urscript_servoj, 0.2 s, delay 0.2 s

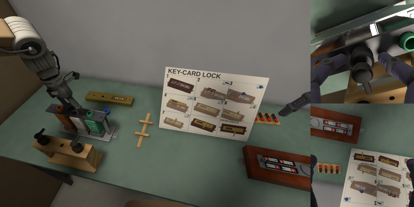R joints -18 138 37 119 -72 43 60, 310 -357 374, 0 0 -100, 0 100 0, 126, tips 0 -74 146, 0 74 147. L joints 110 35 -130 82 -63 20 -161, 449 361 169, 0 0 -100, -45 -89 0, 45, tips 0 31 146, 0 -30 146. Torso joints 616. Base. Head 3 49. Camera 94 4 633, 66 3 -75, 5 -100 0
servoj([-0.3190, 2.4056, 0.6445, 2.0731, -1.2569, 0.7438, 1.0398]) # right
rq_move(0) # right
set_thumb([0.000, -0.074, 0.146]) # right
set_index([0.000, 0.074, 0.147]) # right
servoj([1.9153, 0.6163, -2.2751, 1.4241, -1.1058, 0.3437, -2.8164]) # left
rq_move(165) # left
set_thumb([0.000, 0.031, 0.146]) # left
set_index([0.000, -0.030, 0.146]) # left
set_torso([0.616])
set_base([0.000, 0.000, 0.0000])
set_head([0.0503, 0.8516])

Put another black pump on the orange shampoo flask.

servoj([-0.3178, 2.4052, 0.6449, 2.0746, -1.2571, 0.7439, 1.0408]) # right
servoj([2.0490, 0.6764, -2.2395, 1.5130, -1.2282, 0.3830, -2.7071]) # left
set_index([0.000, -0.031, 0.146]) # left
set_base([0.000, 0.000, -0.0004])
